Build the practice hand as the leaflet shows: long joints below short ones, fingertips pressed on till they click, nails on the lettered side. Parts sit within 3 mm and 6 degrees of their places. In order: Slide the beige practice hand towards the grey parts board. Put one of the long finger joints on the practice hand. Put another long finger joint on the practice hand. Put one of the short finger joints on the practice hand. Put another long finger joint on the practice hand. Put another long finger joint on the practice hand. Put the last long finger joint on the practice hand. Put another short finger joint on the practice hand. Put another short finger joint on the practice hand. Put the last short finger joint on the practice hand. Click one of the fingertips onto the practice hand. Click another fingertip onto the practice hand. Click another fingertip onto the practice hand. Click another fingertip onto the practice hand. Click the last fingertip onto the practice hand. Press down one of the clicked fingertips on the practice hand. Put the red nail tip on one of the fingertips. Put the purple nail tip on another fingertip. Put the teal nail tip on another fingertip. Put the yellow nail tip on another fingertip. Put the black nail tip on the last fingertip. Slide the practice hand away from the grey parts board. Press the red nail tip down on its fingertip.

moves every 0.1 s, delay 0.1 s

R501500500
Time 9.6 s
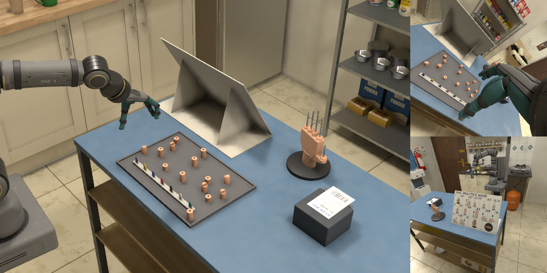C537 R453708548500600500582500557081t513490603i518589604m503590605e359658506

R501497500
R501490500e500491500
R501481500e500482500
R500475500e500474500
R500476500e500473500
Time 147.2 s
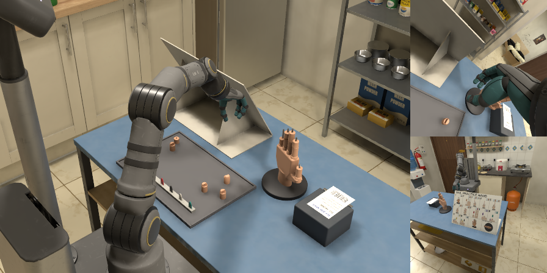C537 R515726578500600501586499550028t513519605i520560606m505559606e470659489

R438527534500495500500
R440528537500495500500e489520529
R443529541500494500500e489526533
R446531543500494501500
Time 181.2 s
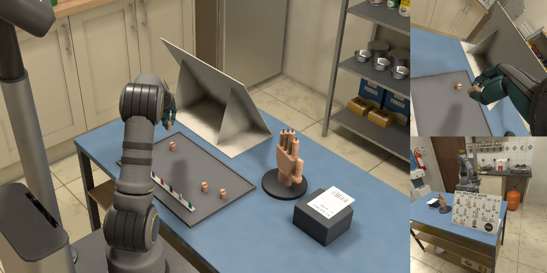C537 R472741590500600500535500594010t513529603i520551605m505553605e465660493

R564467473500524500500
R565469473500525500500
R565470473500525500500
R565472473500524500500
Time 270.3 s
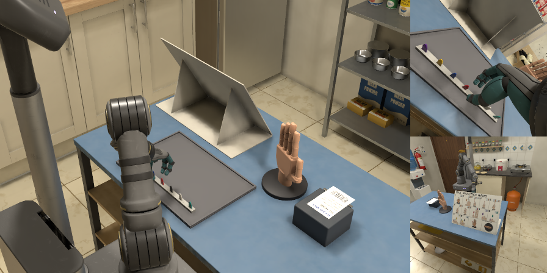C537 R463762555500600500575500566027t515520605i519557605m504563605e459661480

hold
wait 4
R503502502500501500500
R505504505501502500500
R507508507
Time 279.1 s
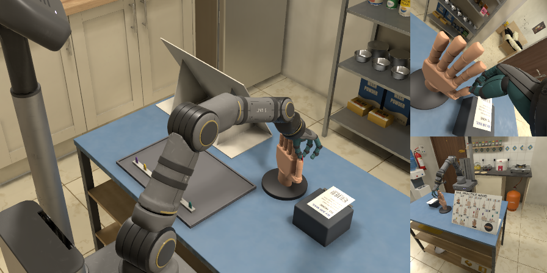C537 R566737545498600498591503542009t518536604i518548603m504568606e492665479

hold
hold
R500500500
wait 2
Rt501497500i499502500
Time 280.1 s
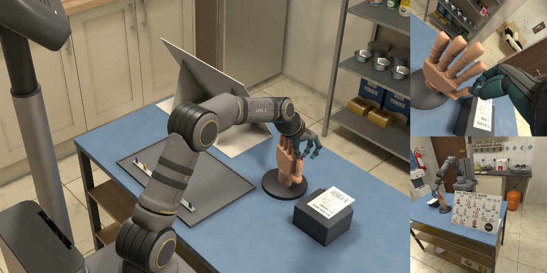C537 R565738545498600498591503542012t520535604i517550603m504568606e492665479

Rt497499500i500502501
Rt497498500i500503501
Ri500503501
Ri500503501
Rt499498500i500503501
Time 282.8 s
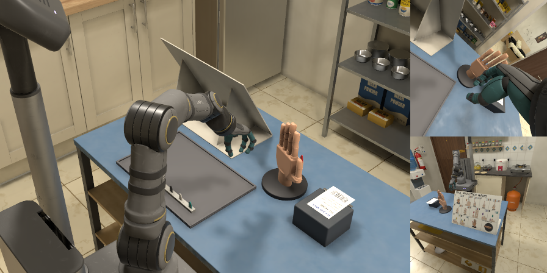C537 R517732544499600499586501551028t516522605i517556605m504568606e473652461

R435525529501496500500
R435526530501496500500
R436526531501496500500
R436526532501495500500
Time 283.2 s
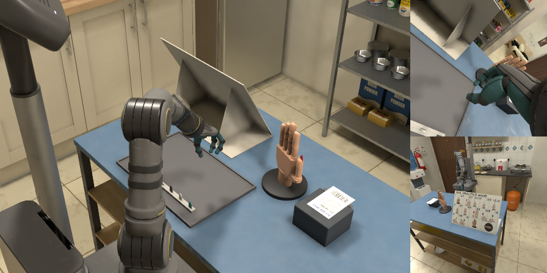C537 R497740553499600499584501555028t516522605i517556605m504568606e470654468

R437526532
R437526532501496500500
R437526532501496500500
R436526532501495500500
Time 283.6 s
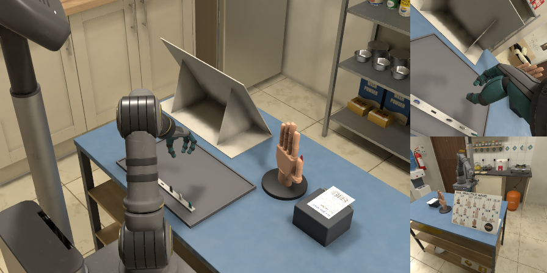C537 R476749564500600499581500558028t516522605i517556605m504568606e465659479

R437525531
R440524529501496500500
R444522527501496500500
R452518523
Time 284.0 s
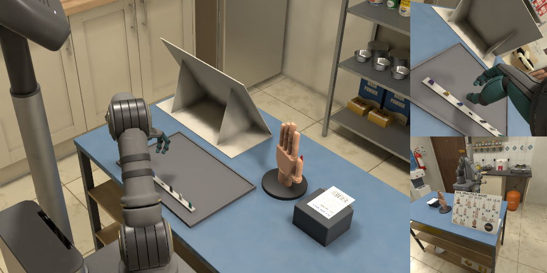C537 R457757574500600500579500562028t516522605i517556605m504568606e458668489

R460515519501497501500
R471510514
R480507509
R490503505500499500500
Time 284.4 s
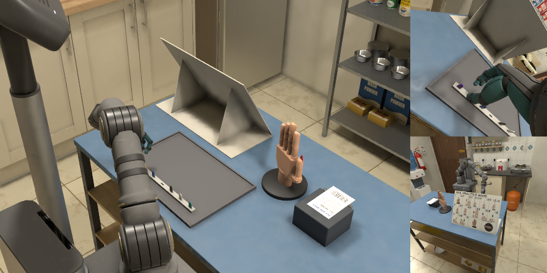C537 R444761580500600500577500564028t516522605i517556605m504568606e452677496

hold
R499500501
hold
hold
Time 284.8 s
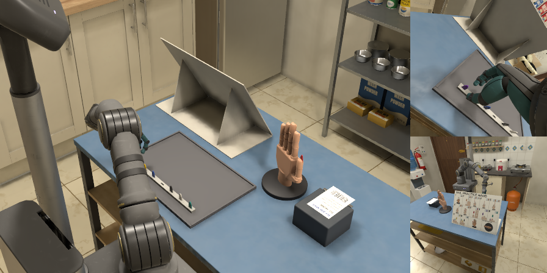C537 R442762581500600500576500564028t516522605i517556605m504568606e450679497

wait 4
R502499499
hold
hold
hold
R501499500
hold
hold
R502501502
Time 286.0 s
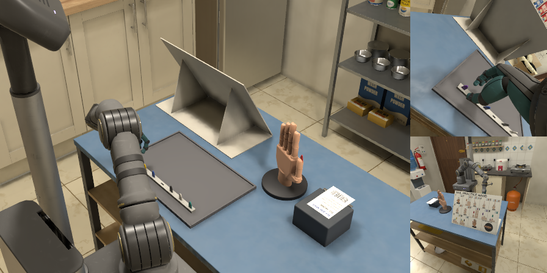C537 R442762581500600500576500564028t516522605i517556605m504568606e450679497

R504504505
R505508507
R506512508
R504515506
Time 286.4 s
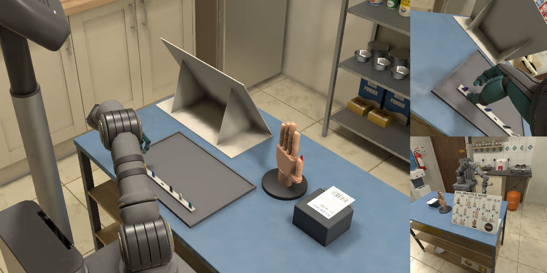C537 R443764582500600500576500564028t516522605i517556605m504568606e451680498

R503517503
R502514501
R501510500
R501505500
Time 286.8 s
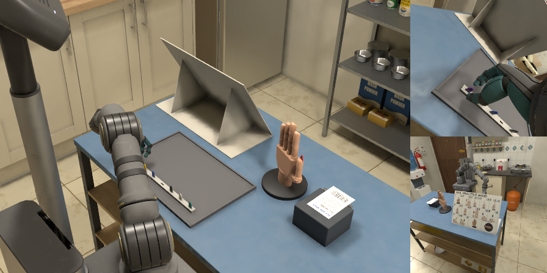C537 R444769584500600500576500564028t516522605i517556605m504568606e450684500

hold
hold
hold
Rt501503500i501498500
Rt501505499i501496499
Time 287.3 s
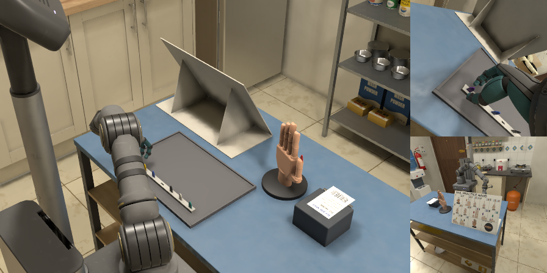C537 R444770584500600500576500564028t516522605i517556605m504568606e450684500

hold
Rt501505499i500496499
Ri500497499
Rt500503500i500497499
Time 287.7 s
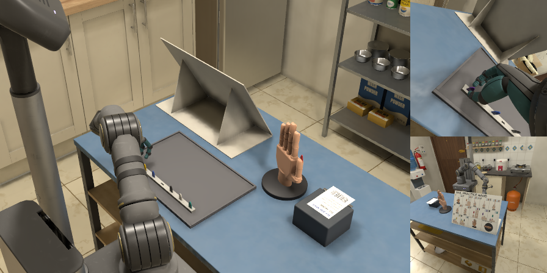C537 R444770584500600500576500564020t517527604i518551604m504568606e450684500

Rt500503500i500497499
Rt500503500i500497499
Rt500503500i500497499
Rt501504500i500497499
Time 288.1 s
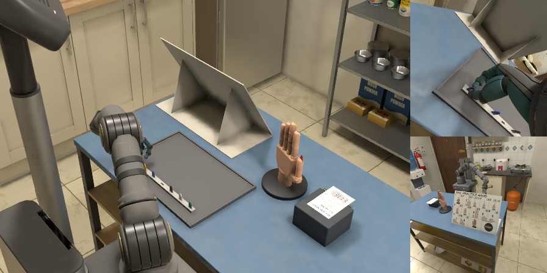C537 R444770584500600500576500564015t517531604i518548603m504568606e450684500

Rt501504499i500497499
Rt501504499
Rt501505499i499497499
Rt501505499
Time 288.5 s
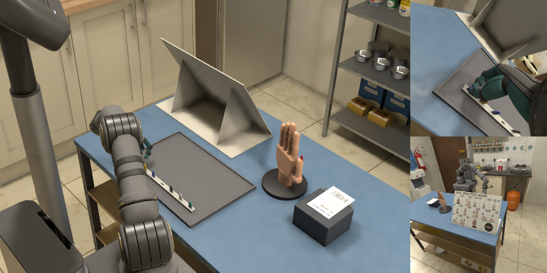C537 R444770584500600500576500564011t518534604i518546602m504568606e450684500

hold
R501495500t501505499
R501489500
R501478499
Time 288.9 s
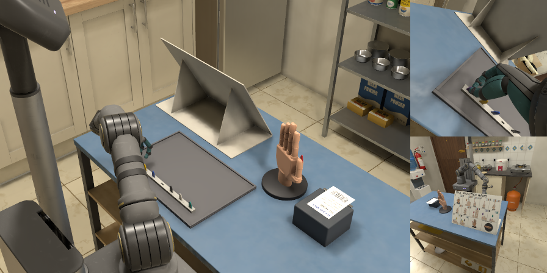C537 R444769584500600500576500564010t518535604i518546603m504568606e450684500

R502469499
R505464498
R510464497500501500500
R522462494500502500500
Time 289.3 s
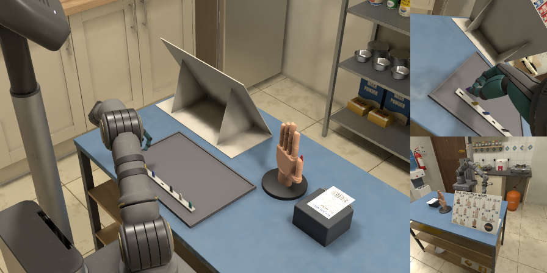C537 R444760583500600500576500565010t518535604i518546603m504568606e451680498

R534460492500503500500
R545457489500504500500
R554457486500505500500
R559457485500505500500
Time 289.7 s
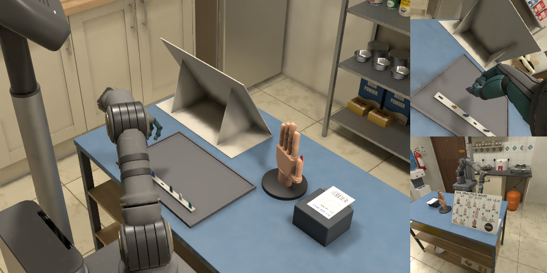C537 R455748581500600501578500562010t518535604i518546603m504568606e456672493

R562459484500505500500
R563461483500505500500
R565463483499505500500
R566464482499505500500
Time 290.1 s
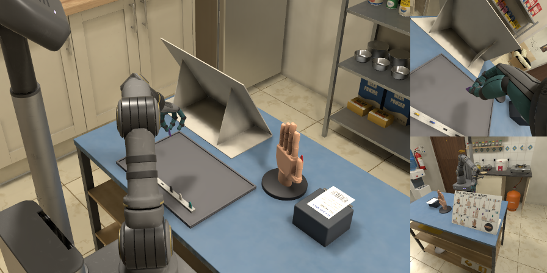C537 R474735576500600501582500558010t518535604i518546603m504568606e463664485

R567466482499505500500
R568467482500505500500
R568469482500505500500
R569471482500504500500
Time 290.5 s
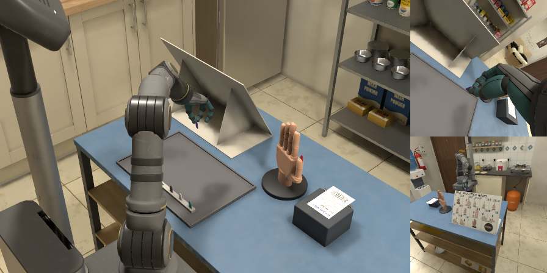C537 R494724571500600500585500553010t518535604i518546603m504568606e469659479

R569472482500504500500
R570474482500505499500
R571475481500505499500
R572478481500505500500
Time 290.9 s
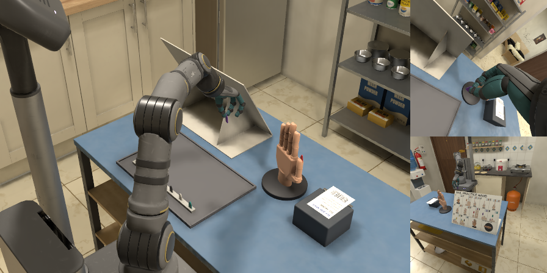C537 R516716566500600500587500549010t518535604i518546603m504568606e475657475

R572481481500505500500
R573483481500505500500
R572486481500505499500
R569491481500504499500
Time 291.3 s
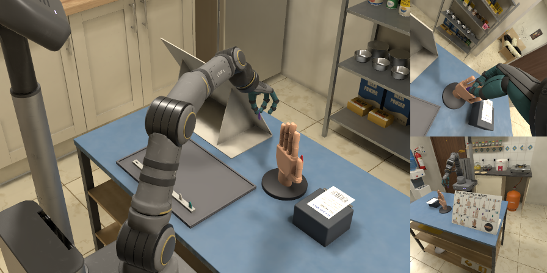C537 R538710560500600500590500544010t518535604i518546603m504568606e481658475

R563496483500504500500
R553502485501503500500
R542507488501503500500
R528510492
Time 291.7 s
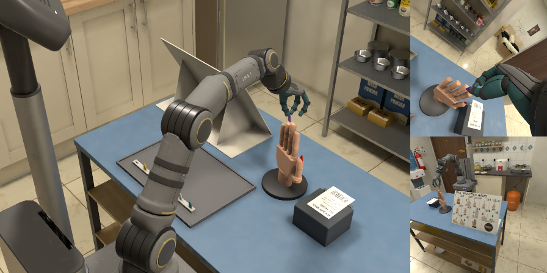C537 R557709555500600500591500541010t518535604i518546603m504568606e489662477

R516510496
R507507498
R503504499
hold
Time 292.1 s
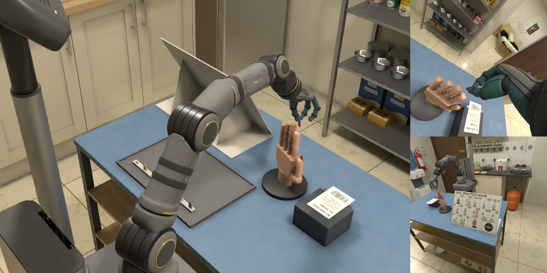C537 R563712554500600500592500539010t518535604i518546603m504568606e492664478

hold
hold
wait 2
R501503497497495505500
R502507496495491508500
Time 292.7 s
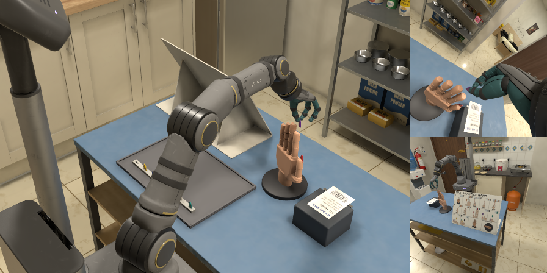C537 R563712554500600500592500540010t518535604i518546603m504568606e492664478

R503509496495491508500
R502509497
R500507498499497503500
R499505498
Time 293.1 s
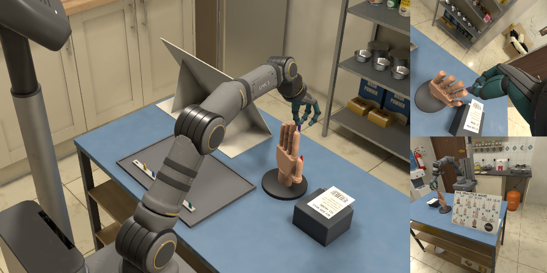C537 R563715553493600495588508547010t518535604i518546603m504568606e495666479

R499504499
R499503499
R500503499
R500504499
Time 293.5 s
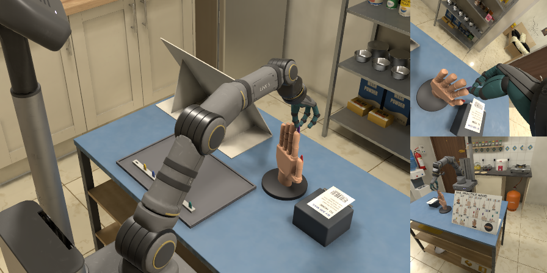C537 R563716552492600495588509547010t518535604i518546603m504568606e496666478

R501505500
R501505500
R501505500
R501505499
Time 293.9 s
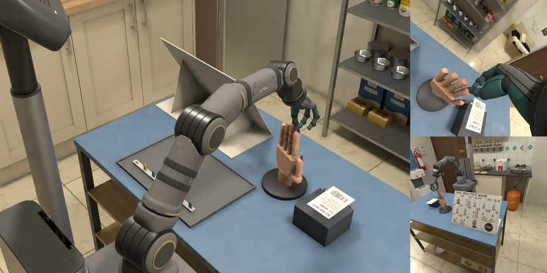C537 R563718552492600495588509547010t518535604i518546603m504568606e496666478

hold
hold
hold
hold
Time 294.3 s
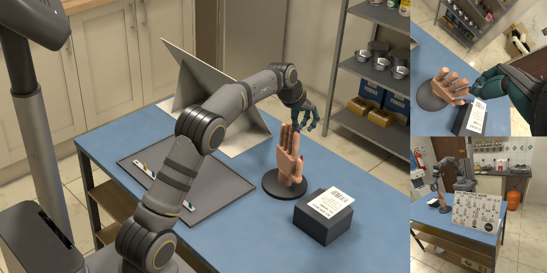C537 R563719552492600495588509547010t518535604i518546603m504568606e496667478

Rt500496501i500502500
Rt501498500
Rt502499500
Rt502499500i499502500
Rt500499500i500502500
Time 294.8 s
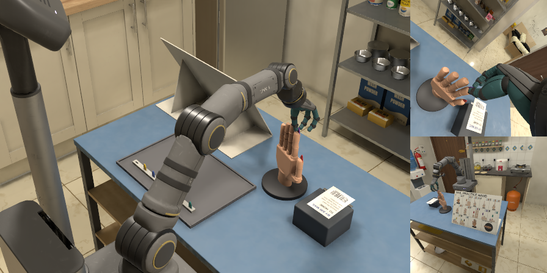C537 R563719552492600495588509547012t519533604i518548603m504568606e496667478

Rt498499500i500503501
Ri500503501
Ri500503501
Ri500503501
Rt499499500i500503501
Ri500503501
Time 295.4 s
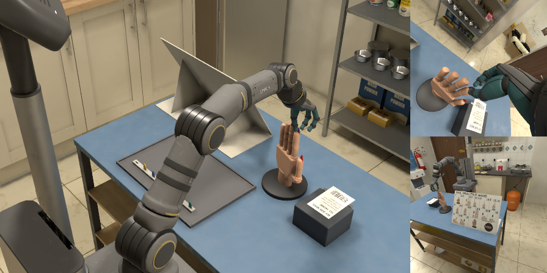C537 R563719552492600495588509547016t518532604i517553604m504568606e496667478

hold
Ri500502501
Rt500499500
R500499500t500499499
R500495500
R500489500t500498500
R499479500t500496501
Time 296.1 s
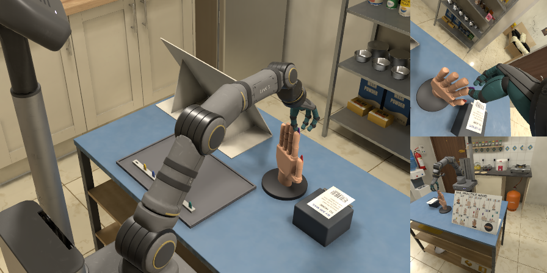C537 R563718552492600495588509547019t517530604i517557606m504568606e496667478

R497471500500499500500
R490469501500498499500t500497501
R481474502t499497500
R469486503501498499500
